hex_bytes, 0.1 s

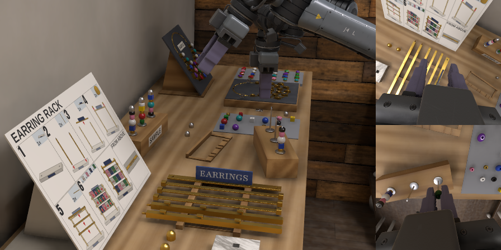R 218 487 1500, 0 100 0, 0 0 100, 13. L 41 328 1214, -57 82 -3, -5 0 100, 40. Base. Camera 655, 0 36 93, 100 -1 0

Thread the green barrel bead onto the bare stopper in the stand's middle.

7B070D8047F28017DBE8A800800800800800800932800800800
